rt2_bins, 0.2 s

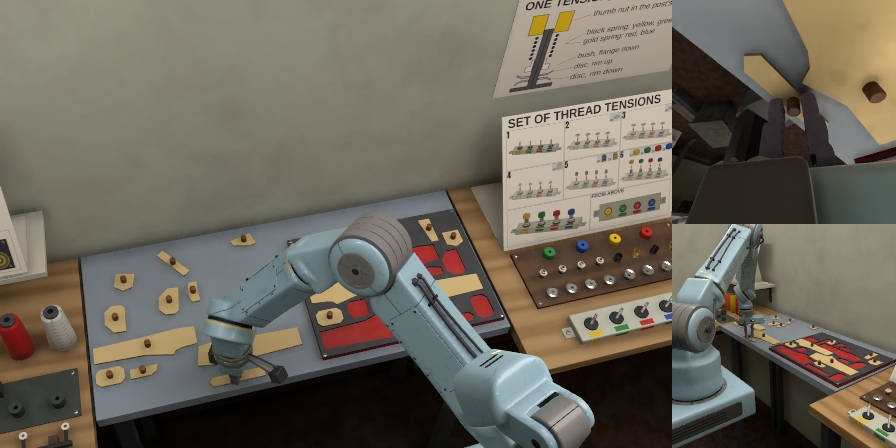R 444 374 19, 0 0 -100, 86 -51 0, 15. Base. Camera -252 468 1343, 59 -23 -78, -30 -95 5

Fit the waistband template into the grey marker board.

0 128 127 128 128 128 128 200 128 128 128
